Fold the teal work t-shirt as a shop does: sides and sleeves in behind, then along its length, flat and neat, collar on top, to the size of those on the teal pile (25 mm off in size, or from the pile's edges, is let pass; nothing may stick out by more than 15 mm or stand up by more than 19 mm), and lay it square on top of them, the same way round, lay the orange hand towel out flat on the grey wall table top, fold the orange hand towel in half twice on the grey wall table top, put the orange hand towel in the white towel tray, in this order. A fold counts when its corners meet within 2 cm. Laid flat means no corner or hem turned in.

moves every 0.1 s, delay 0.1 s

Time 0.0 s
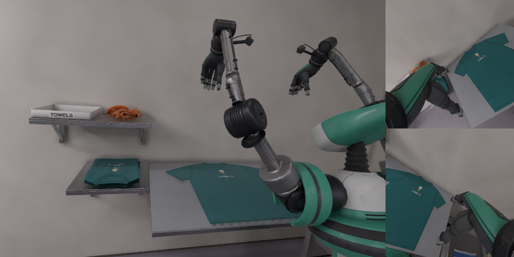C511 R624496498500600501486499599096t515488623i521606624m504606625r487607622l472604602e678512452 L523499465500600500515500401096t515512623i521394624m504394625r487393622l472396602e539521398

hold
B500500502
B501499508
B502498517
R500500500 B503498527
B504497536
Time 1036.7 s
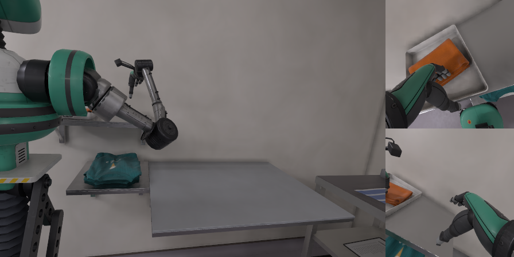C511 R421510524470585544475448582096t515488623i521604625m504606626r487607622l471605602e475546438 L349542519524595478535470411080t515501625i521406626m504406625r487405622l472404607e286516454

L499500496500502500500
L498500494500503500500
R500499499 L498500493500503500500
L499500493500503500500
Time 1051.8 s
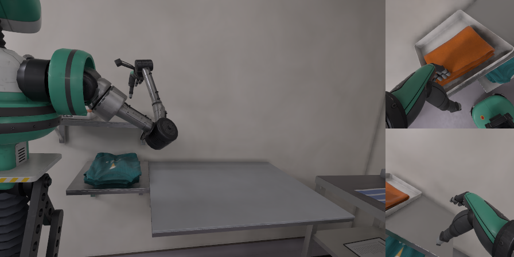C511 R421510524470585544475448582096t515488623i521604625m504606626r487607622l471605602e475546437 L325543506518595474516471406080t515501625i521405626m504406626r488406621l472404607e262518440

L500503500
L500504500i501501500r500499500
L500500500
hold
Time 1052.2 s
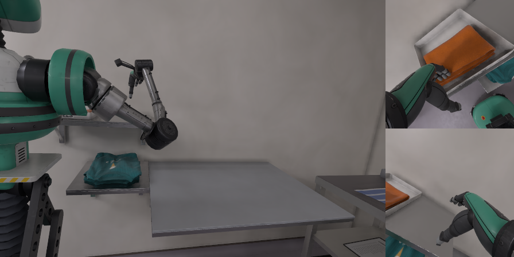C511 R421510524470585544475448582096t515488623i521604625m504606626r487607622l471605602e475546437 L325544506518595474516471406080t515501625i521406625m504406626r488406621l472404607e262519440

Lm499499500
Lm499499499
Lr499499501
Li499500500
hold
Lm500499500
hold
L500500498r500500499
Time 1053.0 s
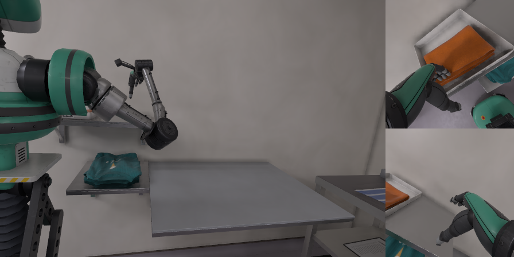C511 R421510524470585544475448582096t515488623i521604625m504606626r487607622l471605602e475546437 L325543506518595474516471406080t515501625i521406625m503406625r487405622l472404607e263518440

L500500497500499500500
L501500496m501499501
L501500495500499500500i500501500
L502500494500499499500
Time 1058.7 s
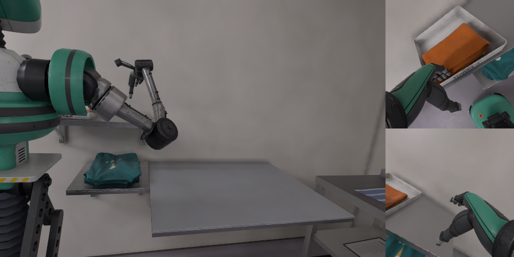C511 R421510524470585544475448582096t515488623i521604625m504606626r487607622l471605602e475546437 L327544499519595475519471406080t515501625i521405625m504406625r487406622l472404607e260520437

L500501497
L500501497
hold
L500500498i501500500m499501500
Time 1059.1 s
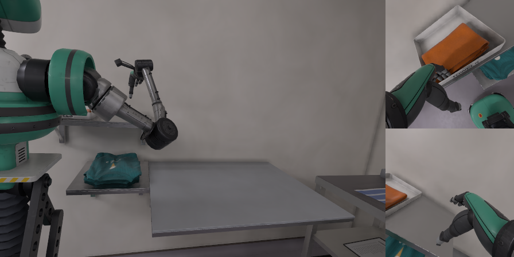C511 R421510524470585544475448582096t515488623i521604625m504606626r487607622l471605602e475546437 L327544497519595475519471406080t515501625i520406625m504406626r488405621l472404607e260520437

hold
Lm499501499
L500500500m500501499r500500501
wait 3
L500500499
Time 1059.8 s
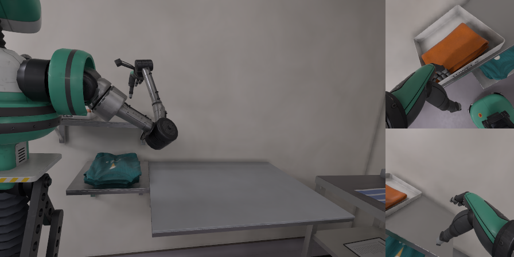C511 R421510524470585544475448582096t515488623i521604625m504606626r487607622l471605602e475546437 L327544497519595475519471406080t515501625i521406625m504406625r488405622l472404607e260520437

Lm500500501
L501500498
L501501498m500500501r500500499
L501501498
L500500498
L500500498r500501500
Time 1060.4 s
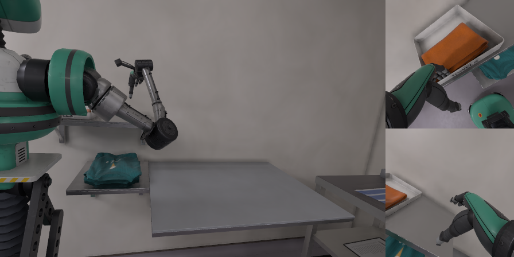C511 R421510524470585544475448582096t515488623i521604625m504606626r487607622l471605602e475546437 L328544497519595475520471406080t515501625i521406625m504405626r488404621l472404607e260520437

hold
Lm500500499
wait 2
L500500500
L500500501i499500500m501501500r499501501
L500500502
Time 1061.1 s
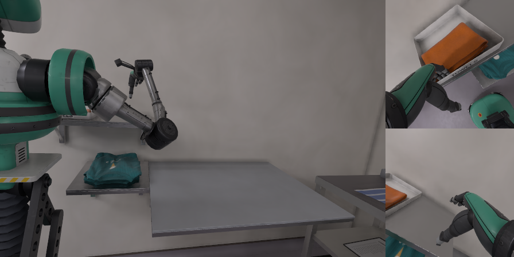C511 R421510524470585544475448582096t515488623i521604625m504606626r487607622l471605602e475546437 L328544496519595475519471406080t515501625i521406625m504405625r488405621l472404607e260520437

L499500503
L499501505m500500501
L499501506
L499500506
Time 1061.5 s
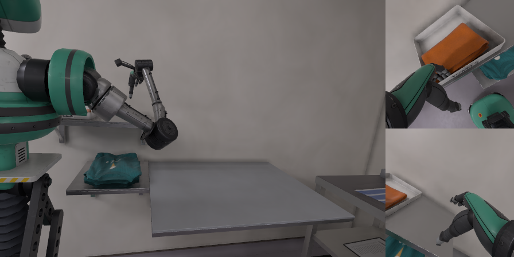C511 R421510524470585544475448582096t515488623i521604625m504606626r487607622l471605602e475546437 L327544498519595475520471406080t515501625i521406625m504406625r487406622l472404607e260520437

L498500505500501500500i501500500r500499500
L498500505r500499499
L498501505500501500500m500499500
L499500505500501500500
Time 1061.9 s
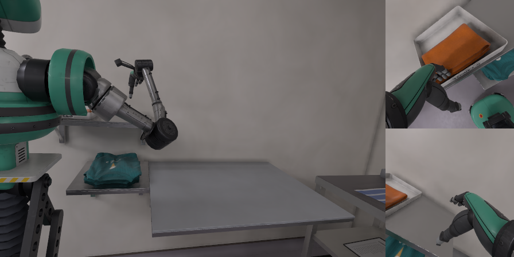C511 R421510524470585544475448582096t515488623i521604625m504606626r487607622l471605602e475546437 L327544500518595475519471406079t515501625i521406625m504407626r487406622l472404607e261520438

L498500504500502500500i500499500r501498500
L498500504
L499501503500501500500
L500501502500501500500m500499500r500499500
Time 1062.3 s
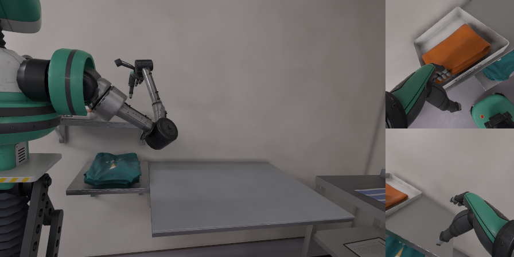C511 R421510524470585544475448582096t515488623i521604625m504606626r487607622l471605602e475546437 L326544501518595474517471406080t515501625i521406625m504406626r488405621l472404607e261520438

L500500501
hold
Lm499499500
hold
Lr499499500
hold
L500499500
L500495499
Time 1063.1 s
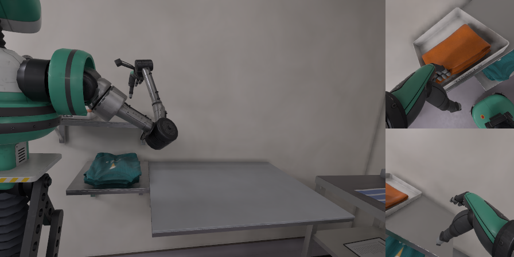C511 R421510524470585544475448582096t515488623i521604625m504606626r487607622l471605602e475546437 L326544502517595474516471406080t515501625i521406625m504406625r487405622l472404607e261520438

L499489499
L499483499
L498478501502500500500m501500500r500501500
L496474504505500500500
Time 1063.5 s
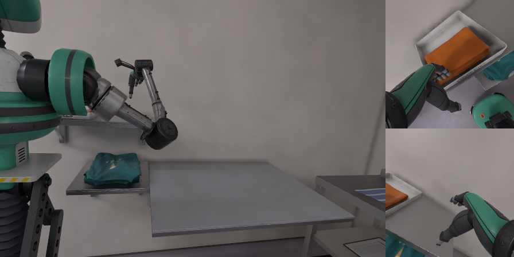C511 R421510524470585544475448582096t515488623i521604625m504606626r487607622l471605602e475546437 L326539501518595474516472406080t515501625i521406625m503405625r487404622l472404607e261518439

L493476508508499501500
L491482510508499501500
L489488513508500501500
L486491515508500501500
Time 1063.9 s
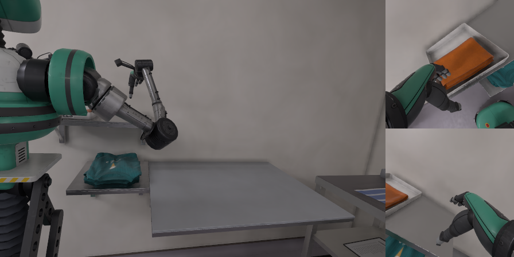C511 R421510524470585544475448582096t515488623i521604625m504606626r487607622l471605602e475546437 L323531505517597484517481403080t515501625i521406625m504405625r487405622l472404607e261515439

L484492518508500501500
L482493520508499502500
L480495523508499502500
L479496524508500502500e494496495
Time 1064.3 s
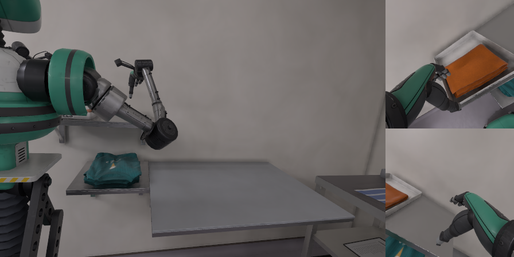C511 R421510524470585544475448582096t515488623i521604625m504606626r487607622l471605602e475546437 L316528513514599495518492402080t515501625i521406625m504405625r487405622l472404607e259514437

L479497524508500501500
L481498521507500501500
L485500517505500501500
L490500511503500501500
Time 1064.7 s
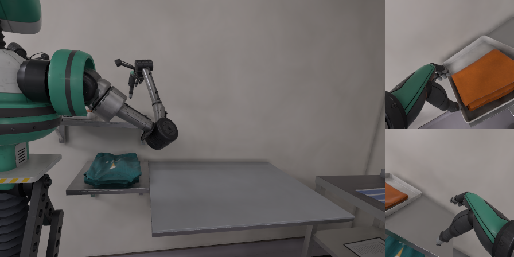C511 R421510524470585544475448582096t515488623i521604625m504606626r487607622l471605602e475546438 L308527522512599504518502402080t515501625i521406625m504405625r487405622l472404607e257513435

L495500506
hold
hold
hold
L501500499498500500500
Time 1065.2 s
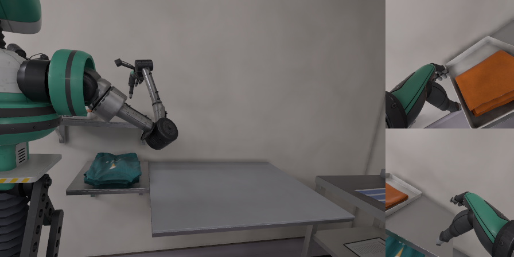C511 R421510524470585544475448582096t515488623i521604625m504606626r487607622l471605602e475546438 L306527525512599506518504402080t515501625i521406625m504405625r487405622l472404607e257514435

L503500497495500499500
L507500494491501498500
L510501492487501498500
L514502488485501498500
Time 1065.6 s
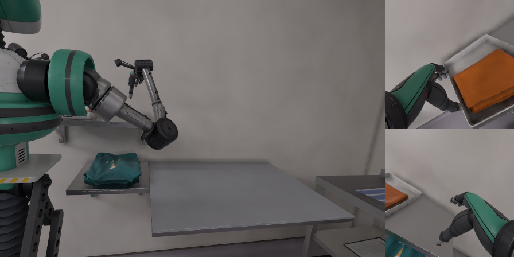C511 R421510524470585544475448582096t515488623i521604625m504606626r487607622l471605602e475546438 L307527523513599500517497402080t515501625i521406625m504405625r487405622l472404607e258513437

L517503486484501498500
L518505483486501498500
L518507482490500498500
L519511480494499499500
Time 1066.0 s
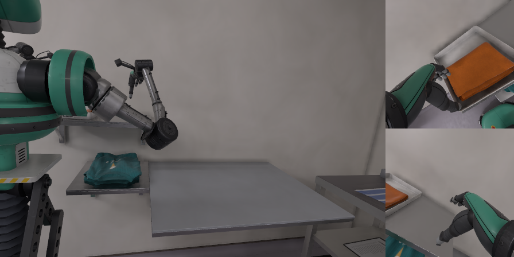C511 R421510524470585544475448582096t515488623i521604625m504606626r487607622l471605602e475546438 L313528517516596479516477404080t515501625i521406625m504405625r487405622l472404607e263511442

L520515479497499499500
L517521481
L512523486
L507520492
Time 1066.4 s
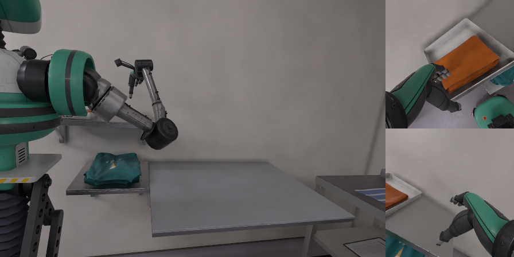C511 R421510524470585544475448582096t515488623i521604625m504606626r487607622l471605602e475546438 L321534509518595474516471406080t515501625i521406625m504405625r487405622l472404607e264515441

L503514496
L501507499
hold
hold
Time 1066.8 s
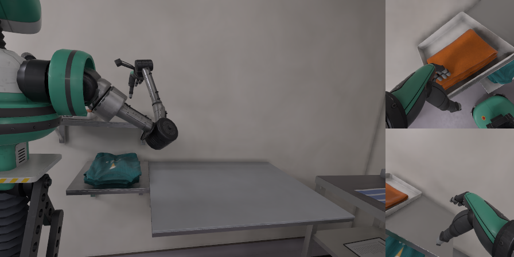C511 R421510524470585544475448582096t515488623i521604625m504606626r487607622l471605602e475546438 L323540507518595474516471406080t515501625i521406625m504405625r487405622l472404607e263518440

hold
L500500500500499500500
L499502500
L499503499
L500503499
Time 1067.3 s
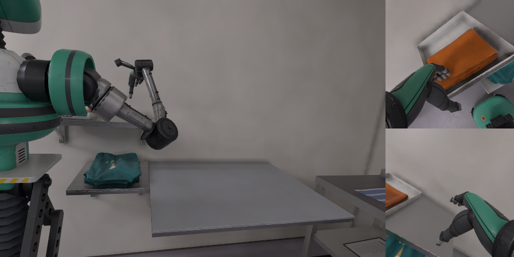C511 R421510524470585544475448582096t515488623i521604625m504606626r487607622l471605602e475546438 L323541507518595474517471406080t515501625i521406625m504405625r487405622l472404607e263519440

L500503500
L500503500
L500503500e498499498
L500503500e498499498
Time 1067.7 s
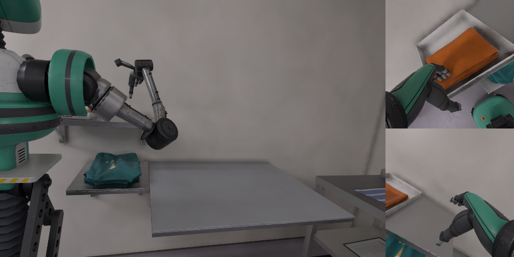C511 R421510524470585544475448582096t515488623i521604625m504606626r487607622l471605602e475546438 L323542507518595474517471406080t515501625i521406625m504405625r487405621l472404607e262519440

L500503500r501500500e499499499
L500504499m499500500
L500504499
L500499500
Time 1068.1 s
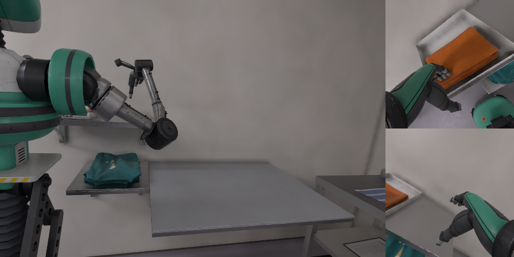C511 R421510524470585544475448582096t515488623i521604625m504606626r487607622l471605602e475546437 L323543507518595475517472406080t515501625i521406625m504406625r488405621l472404607e262519439

Lm499500500
Li499500500r500499500
L500501500
hold
hold
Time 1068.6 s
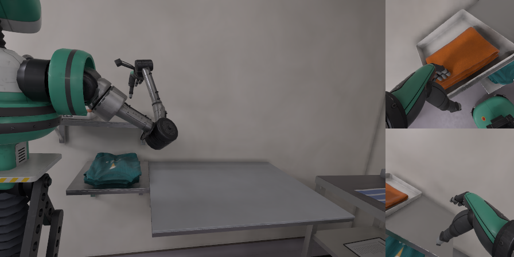C511 R421510524470585544475448582096t515488623i521604625m504606626r487607622l471605602e475546437 L323543507518595475517471406080t515501625i521406625m504406625r488405621l472404607e262519439

hold
L500501499
hold
L500500498
L501500496i501500500
L502500495
L502501495i501501500
L502501495i500501500m500501500r500500501
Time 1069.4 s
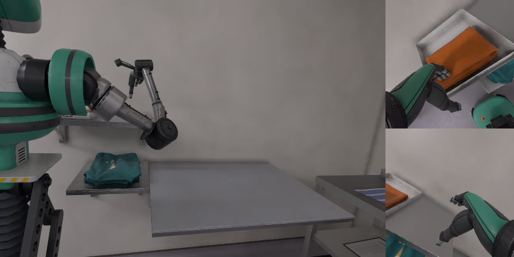C511 R421510524470585544475448582096t515488623i521604625m504606626r487607622l471605602e475546437 L324543506518595475517472406080t515501625i521405625m504405625r488405621l472404607e262519439

L502501495
L502500495m501501500
L502500495r500501500
L502501495
